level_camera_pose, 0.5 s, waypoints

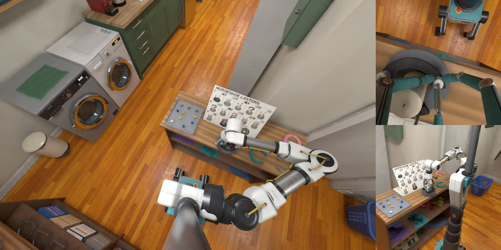R 239 947 289, 0 100 0, -79 0 61, 17, tips 0 -15 199, 13 7 199, -13 7 199. Base. Camera 1014, 0 91 42, 100 0 0
R560737322500600500421500561017t500500500i500500500m500500500 B500500500

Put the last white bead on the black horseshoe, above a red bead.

R558715324500600500421500561027t500496500i504503500m496502500
